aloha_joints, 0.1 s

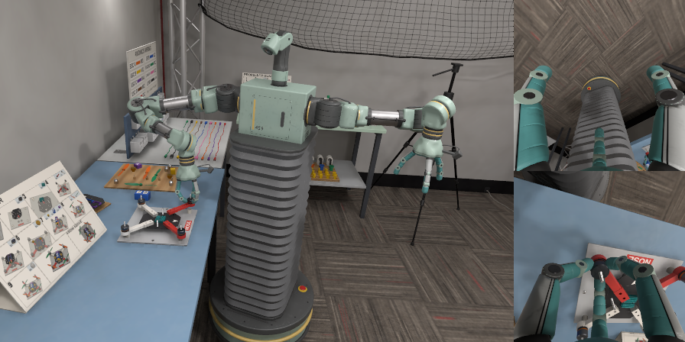R joints 70 66 -101 141 -144 83 -128, 301 -247 68, 7 14 -99, 100 5 8, 22, tips 0 -18 146, 17 10 146, -17 10 146. L joints 93 110 -71 114 -138 142 -42, 204 579 304, 0 0 -100, 99 15 0, 142, tips 0 82 147, 71 -41 147, -71 -41 147. Torso joints 412. Base. Camera 1484 421 810, -87 -29 -41, -34 94 6
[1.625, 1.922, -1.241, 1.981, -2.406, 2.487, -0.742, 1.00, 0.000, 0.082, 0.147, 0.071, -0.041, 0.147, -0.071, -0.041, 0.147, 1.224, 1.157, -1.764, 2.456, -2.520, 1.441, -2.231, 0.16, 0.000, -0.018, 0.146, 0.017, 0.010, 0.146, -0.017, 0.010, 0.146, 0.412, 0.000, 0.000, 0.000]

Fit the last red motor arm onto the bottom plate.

[1.625, 1.922, -1.241, 1.981, -2.406, 2.487, -0.742, 1.00, 0.000, 0.082, 0.147, 0.071, -0.041, 0.147, -0.071, -0.041, 0.147, 1.212, 1.154, -1.769, 2.451, -2.532, 1.433, -2.227, 0.05, 0.000, -0.009, 0.142, 0.003, 0.002, 0.139, -0.003, 0.003, 0.139, 0.412, 0.000, 0.000, 0.000]
